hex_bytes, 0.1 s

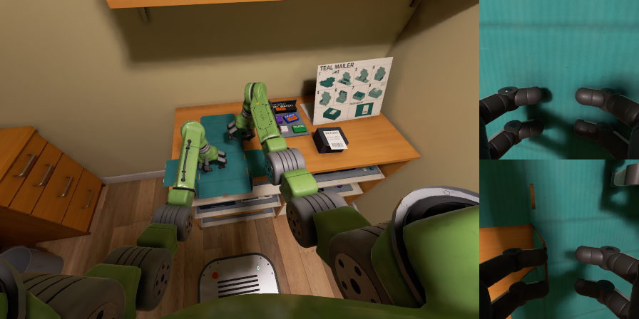R -3 642 570, -25 97 0, -96 -25 -15, 25, tips 18 -18 127, 18 23 131, -18 23 130, -18 -18 128. L -113 707 447, 22 97 4, -97 22 -14, 29, tips 18 22 131, 18 -23 130, -18 -23 131, -18 23 131. Base. Camera 1473, 0 82 57, 100 0 0

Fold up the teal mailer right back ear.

7FC8698737DA7F57FAC618008008008008008008008008008007F1808800800800800800800B70800800800800800800800800800800800800800800800
